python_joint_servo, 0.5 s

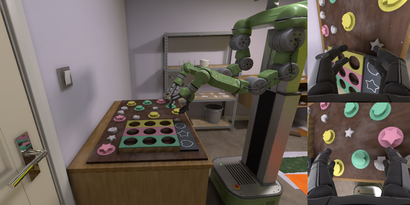R joints 5 -20 70 59 41 -88 124, 617 -186 105, 57 19 -80, -12 -94 -31, 126, tips 18 -74 147, 18 74 147, -18 74 147, -18 -74 147. L joints -1 -8 61 57 41 -90 22, 648 126 111, 54 -25 -80, -82 4 -57, 61, tips 18 43 147, 18 -34 147, -18 -34 147, -18 35 147. Torso joints 739. Base. Camera 857 999 456, -8 -94 -33, -99 10 -3
right.servo_j([0.094, -0.352, 1.216, 1.025, 0.709, -1.544, 2.161])
right.gripper.move(0.126)
right.move_thumb(0.018, -0.074, 0.147)
right.move_index(0.018, 0.074, 0.147)
right.move_middle(-0.018, 0.074, 0.147)
right.move_ring(-0.018, -0.074, 0.147)
left.servo_j([-0.021, -0.148, 1.069, 0.990, 0.713, -1.576, 0.379])
left.gripper.move(0.061)
left.move_thumb(0.018, 0.043, 0.147)
left.move_index(0.018, -0.034, 0.147)
left.move_middle(-0.018, -0.034, 0.147)
left.move_ring(-0.018, 0.035, 0.147)
torso.move(0.739)
base.move(0.000, 0.000, 0.000)

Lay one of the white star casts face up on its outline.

right.servo_j([0.018, -0.003, 1.217, 0.598, 0.754, -2.080, 2.179])
left.servo_j([-0.149, 0.342, 0.940, 0.452, 0.701, -2.002, 0.672])
left.gripper.move(0.049)
left.move_thumb(0.018, 0.033, 0.147)
left.move_index(0.018, -0.031, 0.147)
left.move_middle(-0.018, -0.031, 0.147)
left.move_ring(-0.018, 0.030, 0.147)
